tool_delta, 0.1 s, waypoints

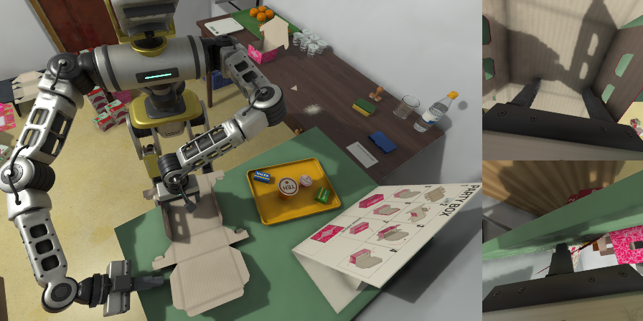R -171 709 87, 84 50 19, -23 0 97, 0. L -138 717 317, 0 100 0, -94 0 -34, 80. Base. Camera 1570, 6 82 56, 100 -7 0

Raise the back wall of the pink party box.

R491506524500500500500 L500500506500500500499 B500500500
